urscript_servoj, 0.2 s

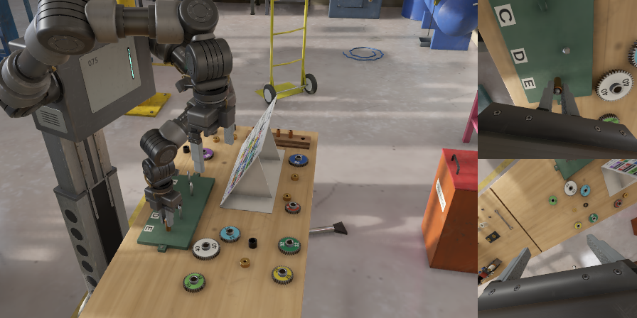R joints 130 10 -130 72 -74 46 144, 602 -197 473, 0 0 -100, 0 100 0, 110. L joints 77 -18 -117 94 -68 -13 107, 325 -78 61, 0 0 -100, 100 -7 0, 16. Torso joints 923. Base. Camera 1039 -846 988, -42 71 -56, 87 49 -2
servoj([2.2717, 0.1828, -2.2652, 1.2623, -1.2941, 0.8114, 2.5173]) # right
rq_move(0) # right
servoj([1.3491, -0.3069, -2.0409, 1.6329, -1.1784, -0.2354, 1.8687]) # left
rq_move(219) # left
set_torso([0.923])
set_base([0.000, 0.000, 0.0000])

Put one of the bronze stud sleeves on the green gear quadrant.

servoj([2.2716, 0.1816, -2.2653, 1.2616, -1.2944, 0.8117, 2.5176]) # right
servoj([1.3465, -0.3090, -2.0525, 1.6301, -1.1689, -0.2392, 1.8681]) # left
rq_move(255) # left
set_base([0.000, 0.000, 0.0001])
